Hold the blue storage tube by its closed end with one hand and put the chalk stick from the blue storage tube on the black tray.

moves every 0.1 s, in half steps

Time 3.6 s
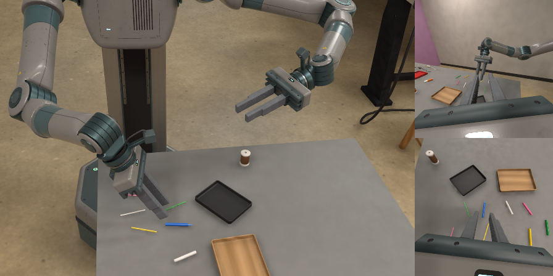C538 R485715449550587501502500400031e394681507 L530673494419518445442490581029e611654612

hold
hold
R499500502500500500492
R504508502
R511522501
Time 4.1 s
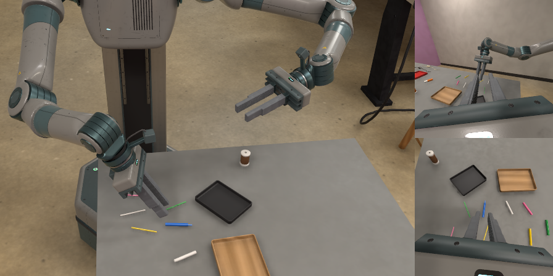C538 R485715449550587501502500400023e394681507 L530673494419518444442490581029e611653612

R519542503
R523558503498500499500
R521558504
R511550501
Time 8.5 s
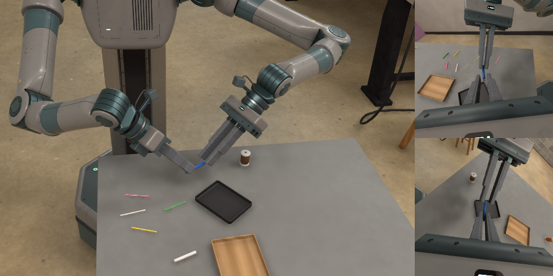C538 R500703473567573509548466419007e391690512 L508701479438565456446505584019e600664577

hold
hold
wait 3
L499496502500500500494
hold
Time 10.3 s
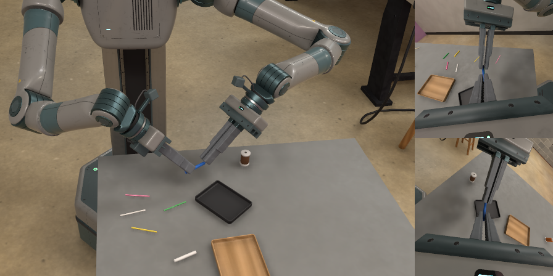C538 R500703473567573509548466419007e391690512 L508701479438565456446506584003e600664577

L513494511
L529490521
L546488532
L561490539
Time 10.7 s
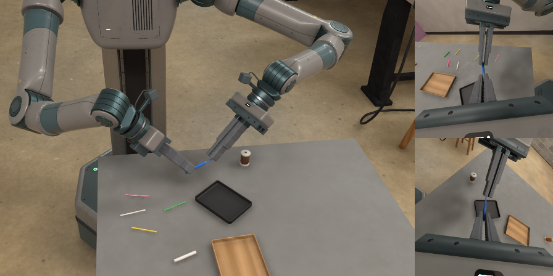C538 R500703473567573509548466419007e391690512 L514700482438565456446506584003e603662581

R497498501500502500500 L564498537501498503500e528470561
R490500493503506504500 L555522514500488504500
R481502479506512505500 L544550484501478507500
R471508459511520510500 L526580453499468511500
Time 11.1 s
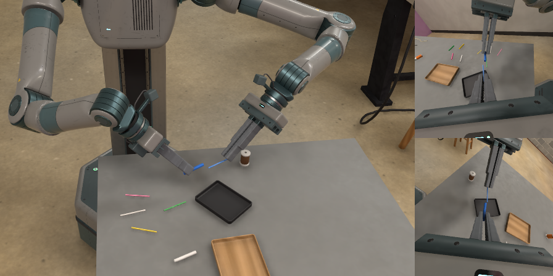C538 R498703472566574508545469416007e391690511 L523704484440563451440504580003e606659590

R465514440516530513500 L512596437501464512500
R464520428519536516500 L502590443499468511500
R466526425521538517500 L497570461500474509500
R471536428521538517500 L498542481
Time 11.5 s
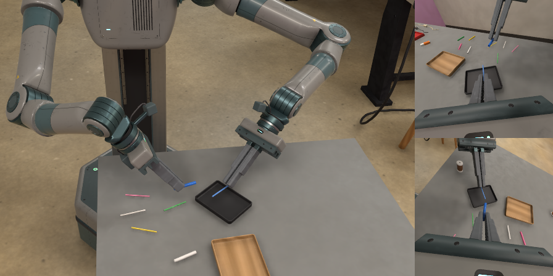C538 R493707460561579504530482406007e391685509 L524719475445560442427500569003e603667588

R474546436521538517500
R478558446521538517500
R480566459519538516500
R487562473515532514500
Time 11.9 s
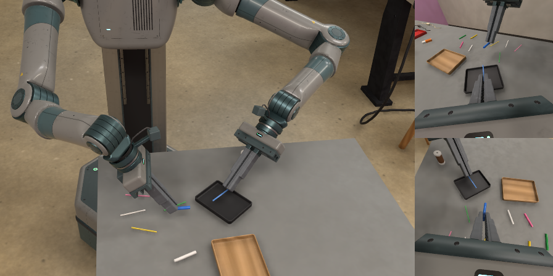C538 R490717451553585502510496401007e395682508 L524720474446559440426500567003e603668587

R491548487510524512500e524506505
R494528495505514507500
hold
hold
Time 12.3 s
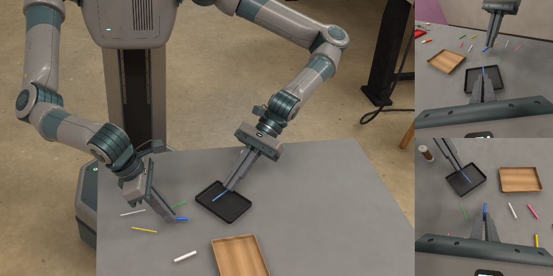C538 R489722449550587501502500400007e398683508 L524720474446559440426500567003e603668587

hold
hold
L499506502
L499514502
L497526501
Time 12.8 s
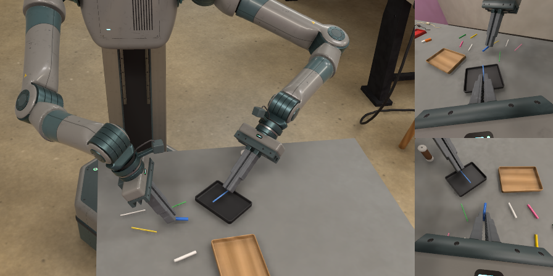C538 R490722449550587501502500400007e398683509 L524722474446559440426500567003e603669587

L497528501
L496524503
L497514501
hold
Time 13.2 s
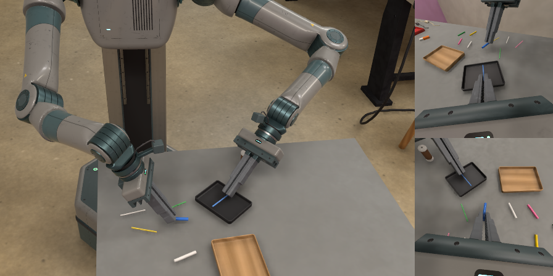C538 R490722449550587501502500400007e398683509 L524726474446559440426500567003e602671587

hold
hold
L498498504500498500513
L498494504
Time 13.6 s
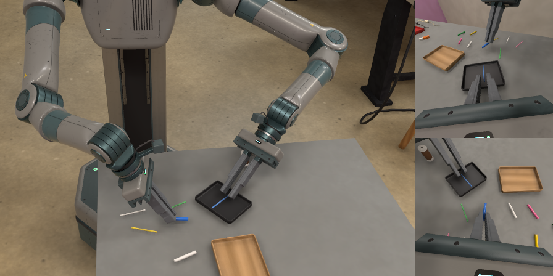C538 R490722449550587501502500400007e398683509 L524726474446559440426500567016e602671587

R499506502 L498488504
R499516502 L500476504498500499500
R498526504 L506448510
R496528503 L514420521
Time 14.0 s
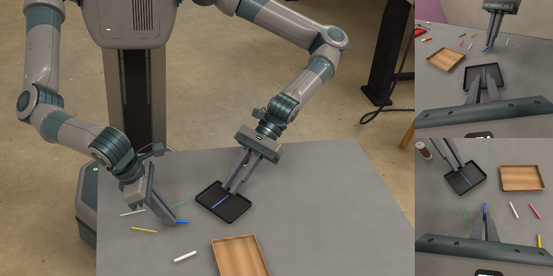C538 R490725449550587501502500400007e398684509 L525721475446559440425500567016e603670588

R496520503 L528398534
R497512501 L536394545
L537408543
L527432536
